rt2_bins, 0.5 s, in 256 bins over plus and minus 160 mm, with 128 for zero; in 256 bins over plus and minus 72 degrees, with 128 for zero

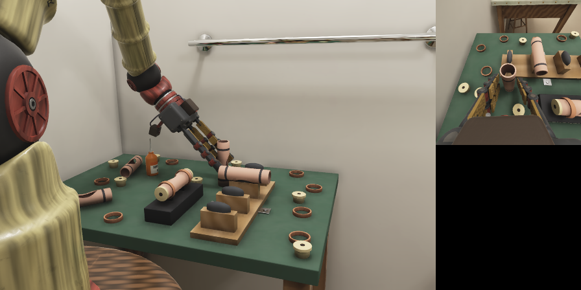R 645 -211 63, -21 -64 -74, -95 31 -1, 44. Camera -233 -183 336, 97 -3 -26, -4 -100 -2

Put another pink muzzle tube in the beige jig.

0 128 128 128 125 129 128 170
